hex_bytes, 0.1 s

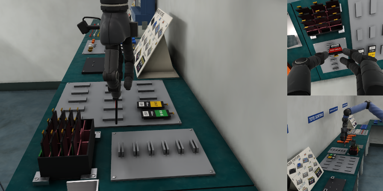R -59 244 639, 2 100 2, 17 -3 99, 36, tips 0 -30 176, 15 31 178, -15 26 177. Camera 416, 0 39 92, 100 0 0

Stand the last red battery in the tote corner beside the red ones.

9118097F3800800800DC1800800800800800800800800800
